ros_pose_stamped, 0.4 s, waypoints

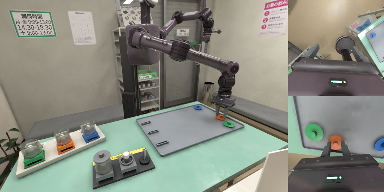R 600 -203 31, 0 0 -100, -85 52 0, 32. L 483 286 376, 0 0 -100, 0 -100 0, 110. Base. Camera 465 -1060 452, -37 86 -35, 93 38 -5
right_pose: {position: {x: 0.5996, y: -0.2025, z: 0.0312}, orientation: {x: -0.489, y: 0.872, z: 0.000, w: 0.001}}
right_gripper: {position: 0.0325}
left_pose: {position: {x: 0.4835, y: 0.2860, z: 0.3759}, orientation: {x: -1.000, y: 0.000, z: 0.001, w: 0.000}}
left_gripper: {position: 0.1100}
base: {forward: 0.0000, left: 0.0000, turn_left: 0.000}

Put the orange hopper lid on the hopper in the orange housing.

right_pose: {position: {x: 0.5997, y: -0.2028, z: 0.0286}, orientation: {x: -0.491, y: 0.871, z: 0.000, w: 0.002}}
left_pose: {position: {x: 0.4834, y: 0.2863, z: 0.3758}, orientation: {x: -1.000, y: 0.000, z: 0.000, w: 0.000}}
base: {forward: 0.0000, left: 0.0001, turn_left: 0.000}
